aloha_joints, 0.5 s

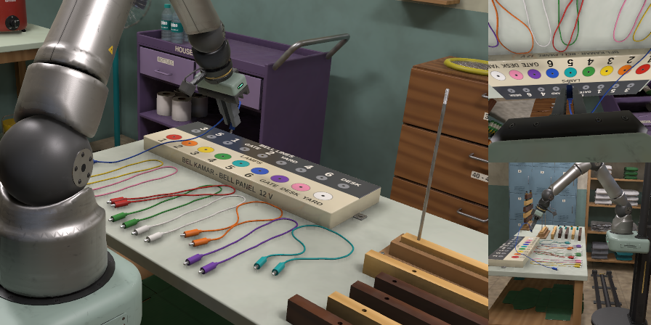R joints -25 34 -2 97 -17 26 35, 629 219 162, 42 1 -91, -5 100 0, 11. Torso joints 510. Camera -323 -643 573, 70 60 -37, 67 -74 6
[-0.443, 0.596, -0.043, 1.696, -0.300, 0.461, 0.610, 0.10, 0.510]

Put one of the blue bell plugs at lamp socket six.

[-0.502, 0.702, -0.270, 1.870, -0.408, -0.122, 0.608, 0.00, 0.510]
